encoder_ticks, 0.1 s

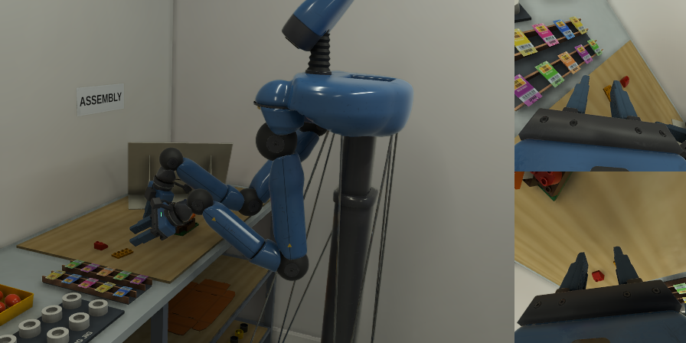R joints -42 33 94 -10 -112 -22, 519 134 96, 29 4 -96, -82 52 -23, 45. L joints 15 -17 144 0 -70 -148, 461 317 117, 82 22 -54, 49 -75 44, 38. Torso joints 587. Base. Camera -324 1533 690, 32 -92 -25, -94 -34 6
1567,2426,3116,1930,769,1800,45,2214,1858,3688,2044,1255,364,38,587,0,0,2048

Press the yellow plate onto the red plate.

1564,2511,2933,2000,817,1756,45,2215,1855,3686,2043,1261,368,38,587,0,0,2048
